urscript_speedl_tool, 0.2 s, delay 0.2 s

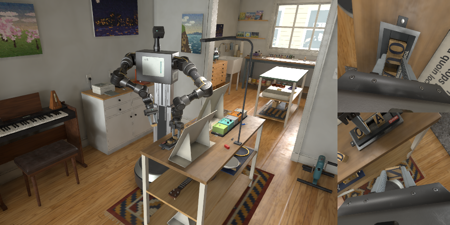R -113 793 1716, 26 88 -40, -84 0 -55, 41. L 71 848 1593, -1 100 -2, 79 0 -61, 41. Base. Camera 893, 1 38 93, 100 -1 0

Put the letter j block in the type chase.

speedl(in_tool([0.000, 0.000, 0.000, 0.00, 0.00, 0.00]), a=5) # right
rq_move(183) # right
speedl(in_tool([0.000, 0.001, 0.014, 0.00, 0.00, 0.00]), a=5) # left
rq_move(184) # left
set_base([0.000, 0.000, 0.00])
